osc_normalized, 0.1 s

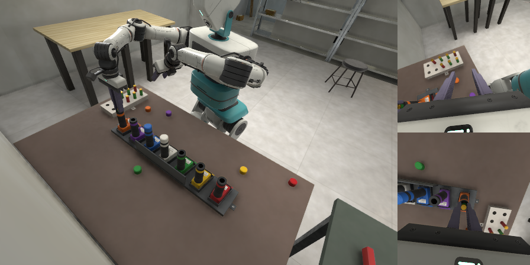R 571 -78 165, 0 2 -100, 24 -97 -2, 16. L 320 -135 227, -1 -66 -75, -100 2 0, 50. Base. Camera 779 674 747, -50 -51 -70, -77 63 9

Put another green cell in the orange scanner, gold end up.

[0.000, 0.000, 0.000, 0.000, 0.000, 0.000, 0.45, 0.000, 0.000, 0.000, 0.000, 0.000, 0.000, 0.43, 0.000, 0.000, 0.000]
